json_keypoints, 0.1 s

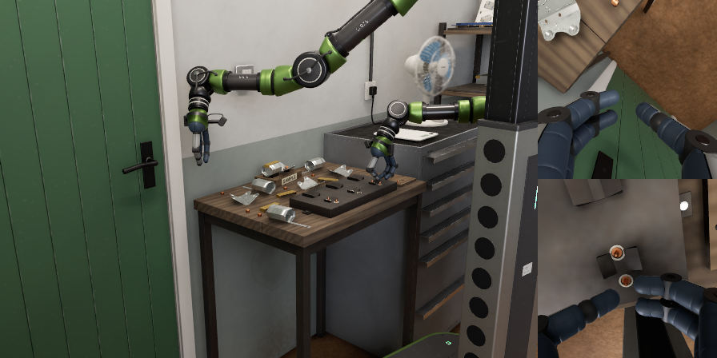R 323 79 48, -1 0 -100, 3 -100 0, 13, tips 0 -16 130, 12 15 131, -12 14 131. L 494 679 183, 0 0 -100, -77 64 0, 17, tips 0 17 146, 12 -17 147, -12 -17 147. Base. Camera -891 1354 558, 80 -53 -28, -56 -83 -2
{"right": {"points": [324.1, 79.1, 167.9, 322.8, 95.9, 48.0, 323.6, 63.0, 47.9], "thumb": [0.0, -15.6, 129.6], "index": [11.5, 14.6, 130.7], "middle": [-11.5, 14.2, 130.8]}, "left": {"points": [494.4, 679.7, 303.3, 479.7, 691.2, 183.4, 508.1, 667.4, 183.3], "thumb": [0.0, 17.4, 145.5], "index": [11.5, -16.7, 146.9], "middle": [-11.5, -16.8, 146.9]}, "base": [0.0, 0.0, 0.000]}

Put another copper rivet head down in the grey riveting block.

{"right": {"points": [330.5, 42.2, 179.5, 329.2, 59.2, 59.5, 330.1, 26.1, 59.4], "thumb": [0.0, -15.7, 129.6], "index": [11.5, 15.0, 130.3], "middle": [-11.5, 14.5, 130.9]}, "left": {"points": [494.1, 679.5, 303.4, 479.3, 691.3, 183.4, 507.9, 667.2, 183.4], "thumb": [0.0, 17.7, 145.4], "index": [11.5, -17.3, 146.5], "middle": [-11.5, -17.3, 146.5]}, "base": [0.0, -0.1, 0.000]}
